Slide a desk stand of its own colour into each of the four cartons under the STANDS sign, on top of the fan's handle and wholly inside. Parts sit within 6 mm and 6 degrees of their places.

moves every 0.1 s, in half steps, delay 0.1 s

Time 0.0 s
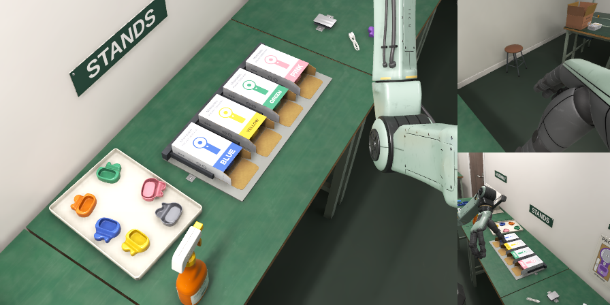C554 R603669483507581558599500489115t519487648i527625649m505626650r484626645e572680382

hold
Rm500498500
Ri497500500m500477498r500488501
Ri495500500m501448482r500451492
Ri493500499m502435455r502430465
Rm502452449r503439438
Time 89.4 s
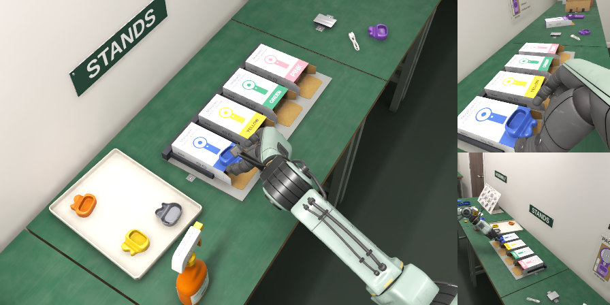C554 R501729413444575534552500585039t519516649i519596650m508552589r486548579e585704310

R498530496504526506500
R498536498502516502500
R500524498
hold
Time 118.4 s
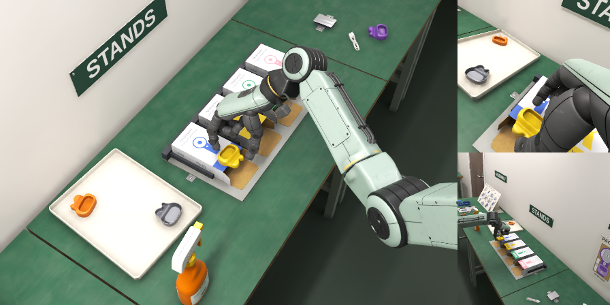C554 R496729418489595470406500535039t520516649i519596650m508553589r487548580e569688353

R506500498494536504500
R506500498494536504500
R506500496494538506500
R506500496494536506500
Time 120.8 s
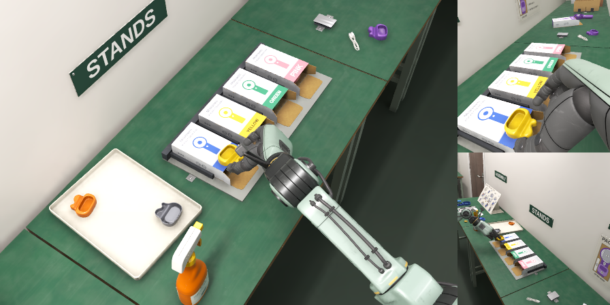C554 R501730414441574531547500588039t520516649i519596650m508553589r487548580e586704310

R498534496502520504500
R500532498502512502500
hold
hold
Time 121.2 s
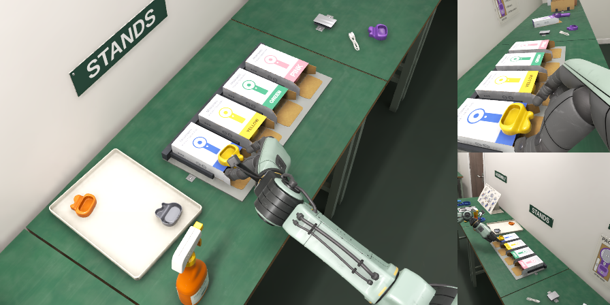C554 R501736413444572541559499581039t520516649i519596650m508553589r487548580e585704310

hold
hold
R500502500506500510500t500503500i500496500
R500504500513500521500t500505500i500495500
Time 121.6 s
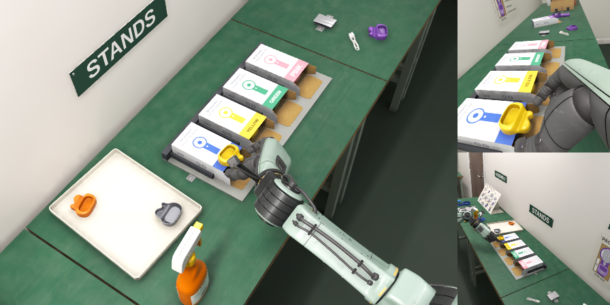C554 R501735413443571541559500581039t520516649i519596650m508553589r487548580e585704310

R500508500517500523500i500495500
R500506500517500521500t500504500i500496500
R500508500513500517500t500499500i500499500
R500508500509500514500t500504500i501496500m500500499r500500499
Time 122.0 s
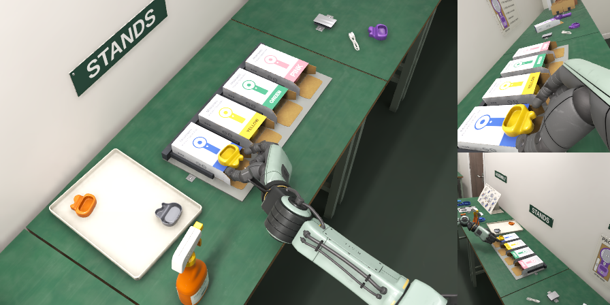C554 R501737414433556549559499581031t519521649i519590650m508553589r487548580e589704306

R502508498506500508500t500501500i500499500m499500500r500500501
R502508498502500504500i500499500r500500501
Rt500507499i500493499m500500499r500500499
Rt500501500i499500500m500500501r500500499
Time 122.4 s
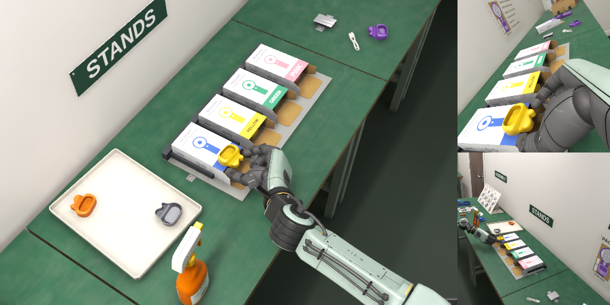C554 R501738414430550550559500581029t520522649i520589650m507553589r487548580e591704305

Ri500501500
R500500500m500500501r500500501
Rt500501500i500499500
Rt500505500i500496500
Rt500506500
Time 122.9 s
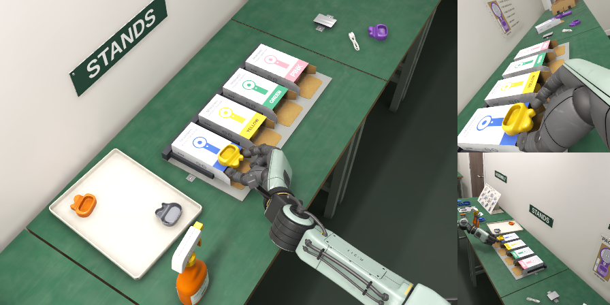C554 R501738414430550550559500581027t519524649i520588650m508553590r487548580e591704305

Rt500505500i500496500
Rt500505500i500496500
Rt500504500i500496500
Rt500501500i500499500
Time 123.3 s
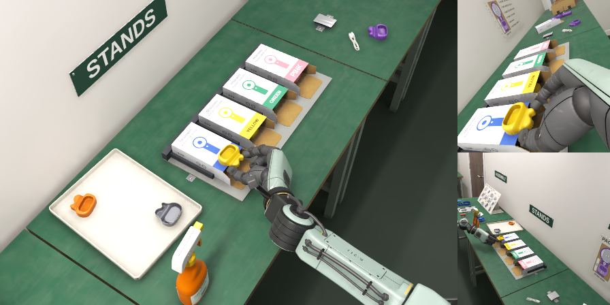C554 R501738414430551550559500581019t520530649i520584650m508552589r487548580e591704305

Rt500505499i500495499m500500499r500500499
Rt500510497i501489497m500500496r500500496
Rt501515496i502485496
Rm500500496r500500496
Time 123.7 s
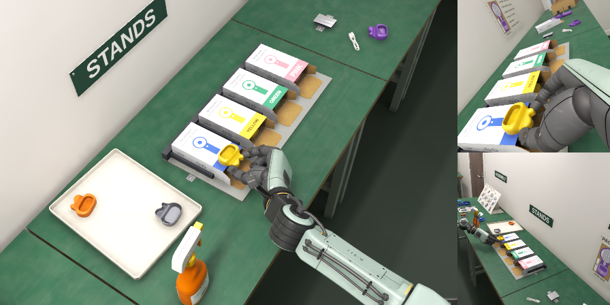C554 R501738414430551550559500581017t520532649i520583650m508553588r487548579e591704305

Rt501515497i502486497m500500496r500500497
Rm500500496r500500497
Rm500500496r500500497
Rm500500496r500501497
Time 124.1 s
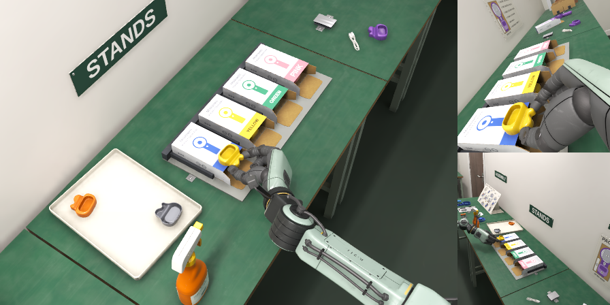C554 R501738414430551550559500581016t519532649i520582650m508553583r487549574e591704305

R502500500
R508494506502500500500m500500497r500501497
R517488513502498502500
R533488523t502514496m500501497r500501497
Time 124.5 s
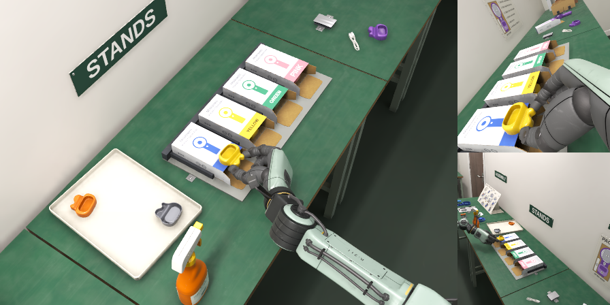C554 R501737414430550551559500581016t519533649i520582650m508553579r487550571e591704305

R549492534502496502500
R566494547504494504500
R576500553502494504500r500501499
R574508551502496502500
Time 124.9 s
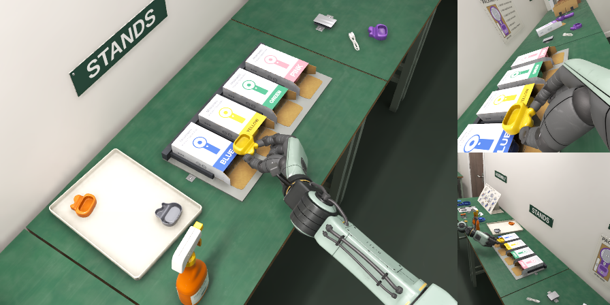C554 R511736421427548549556500583016t520533648i520582650m508554576r487550568e594704302

R562518545504498502500
R541528528502498502500
R521528513
R508524504
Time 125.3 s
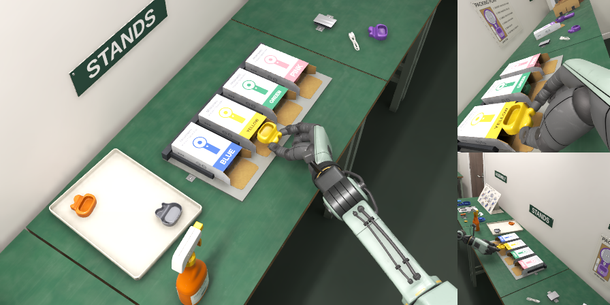C554 R524739431424546547553500585016t520533648i520582650m508554576r486551567e594704302

R502518502
hold
hold
hold
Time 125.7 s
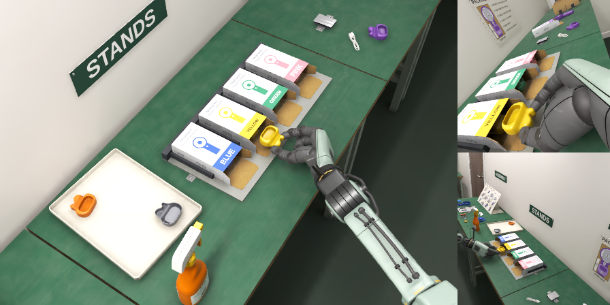C554 R525743432425546547553500585016t520533648i520582650m508554576r486551567e593704303

R492504502502502502500
R484506505504502506500
R482502507
R488498507
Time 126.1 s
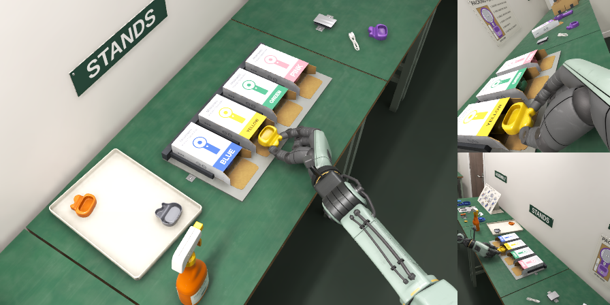C554 R524744432424544548554500584016t520533648i520582650m508554576r486551567e593704304

R492496506
R494496504
R490496506498500498500
R488496505
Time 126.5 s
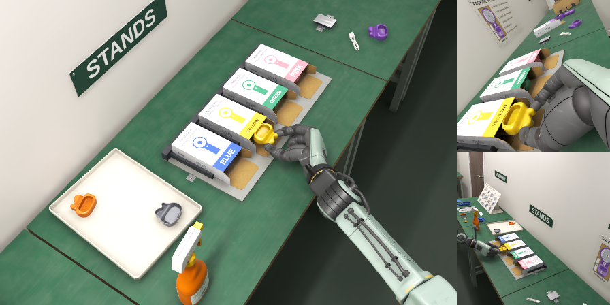C554 R521743433424543548554500584016t520533648i520582650m508554576r486551567e592704306

R492498504498500498500
hold
hold
hold
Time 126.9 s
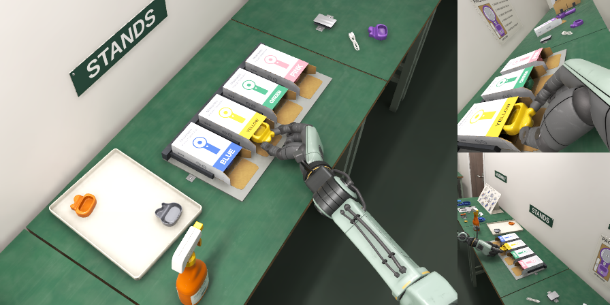C554 R520743434425545548554501584016t520533648i520582650m508554576r486551567e591704307

R490498508496500494500
R479496515494500490500
R471496521496498492500
R471498521496500496500
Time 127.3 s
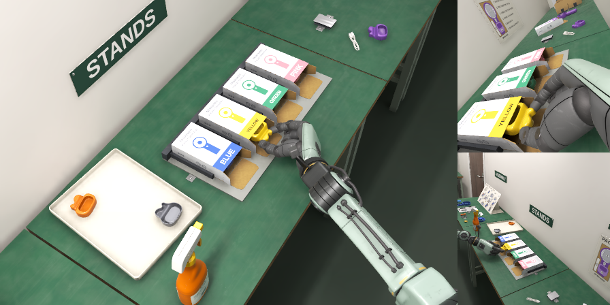C554 R517742436426549547554500584016t520533648i520582650m508554576r486551567e589704310

R475498515
R484500509500500500500
R492502506
R496502504
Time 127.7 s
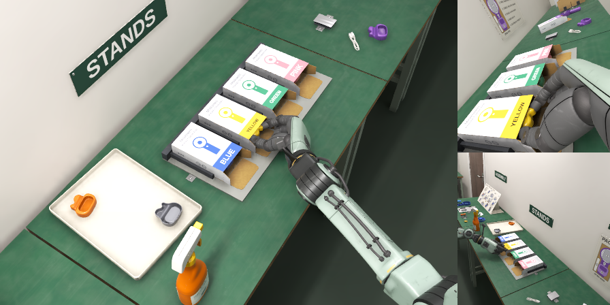C554 R512742439427551546554500584016t520533648i520582650m508554576r486551567e586703315

hold
R498500502
hold
hold
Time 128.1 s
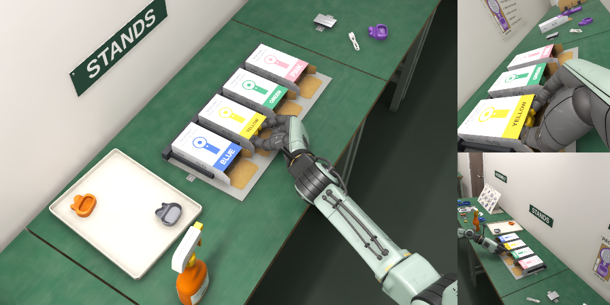C554 R512743440427551546554500584016t520533648i520582650m508554576r486551567e585703315

Rt501510498i502489498
Rt500503499i500496499
Rt500499500i500501500
hold
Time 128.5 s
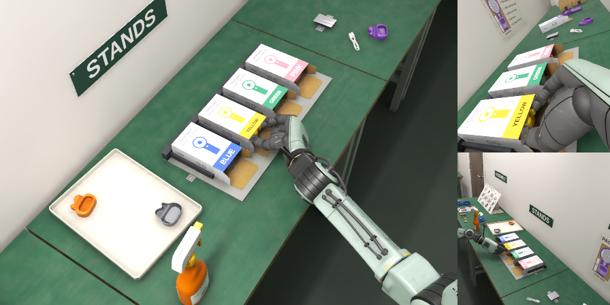C554 R511743440427551546554500584017t520532648i520583650m508554576r486551567e585703315

Ri500501500
Rt500499500i500501500
Rt500498500i500502500
Rt500497500i500502500
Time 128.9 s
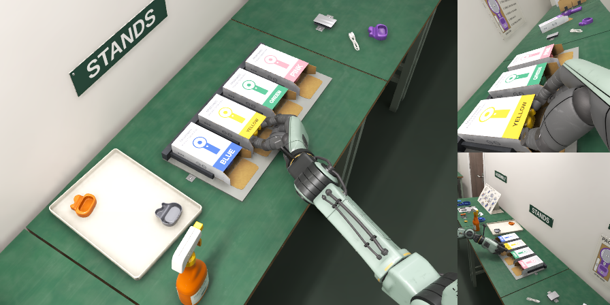C554 R511743440427551546554500584019t520531648i520585650m508554576r486551567e585703315

Ri500502500
hold
R502500498
R512502493502500502500
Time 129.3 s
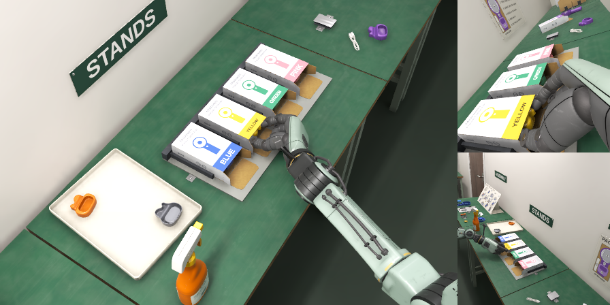C554 R512743440427551546554500584021t520529648i520586650m508554576r486551567e585703315

R523502487504500506500t501498500
R525502487506500508500t501500500i500499500
R521502489508500508500t500499500m500499506r500498505
R510500494m500499507r500499506
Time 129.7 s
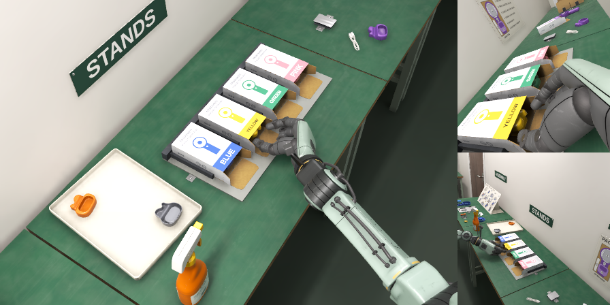C554 R516743438425546548554500584023t520528648i520586650m508554576r487551567e588704312

Rm500501508r500499506
R500498500500500502500m500500507r500499507
R500500500t500499500m500500506r500499506
Rm500499504r500499505
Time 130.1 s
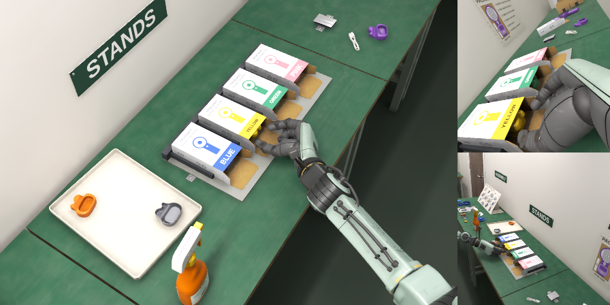C554 R517743437424544548554500584023t520527648i520586650m508553586r487549576e589704311

R500500500t500501500i500499500m500500503
Rt499505500i500496500
Rt500508500i501492500
Rt500510500i501490500
Rt500501500i500498500
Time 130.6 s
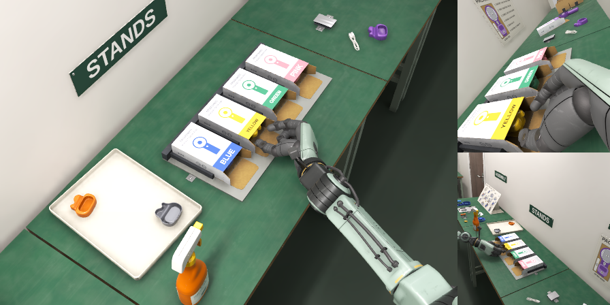C554 R517743437424544548554500584017t519531648i520582650m508552589r487549579e589704311

Rt500506499i500494499m500500498r500500498
Rt499500500i500499500m499500500r500500501
Rt500503500i501496500r500500501
Rt500499501i500501501m500500501
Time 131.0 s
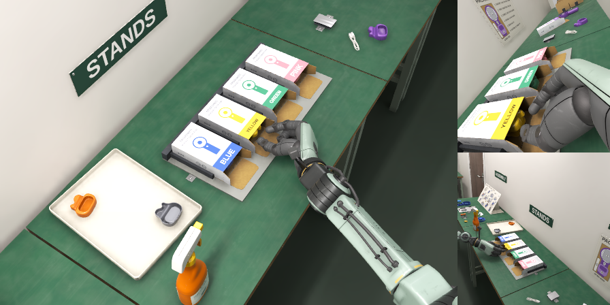C554 R517743437424544548554500584007t520537648i521575650m508553588r487549578e589704311

Rt501504499i501495499m500500499r500500499
Rt500500501i499500500m500500501r500499500
Rt500501500i500499500r500499500
Rt500505499i500495499m500500499r500500499
Rt500501500i500500501m501500500r500501500
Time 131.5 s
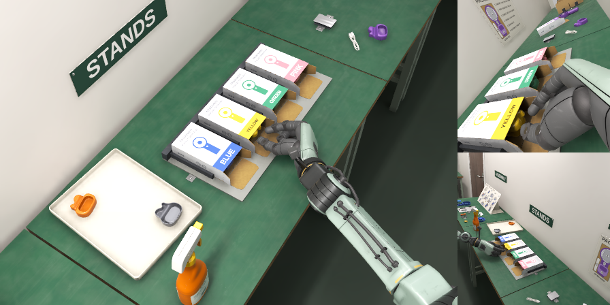C554 R517743437424544548554500584006t520538649i521574650m508552590r487548580e589704311

Ri500501500m501500500
Rm500500501r500500501
hold
hold
